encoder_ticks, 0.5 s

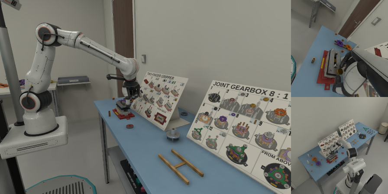R joints 27 16 102 15 84 -135, 553 -102 71, 0 0 -100, 38 93 0, 18, tips 24 39 154, 24 95 156, 9 62 105, -14 57 94, -30 56 85. Torso joints 417. Base. Camera 232 -1001 387, 43 86 -26, 89 -45 -1
2354,2230,3203,2221,3005,510,18,24,39,154,24,95,156,9,62,105,-14,57,94,-30,56,85,417,0,0,2048

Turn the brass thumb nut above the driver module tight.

2349,2259,3167,2182,3065,449,4,24,48,154,25,86,156,9,62,105,-14,57,94,-29,56,85,417,0,0,2048
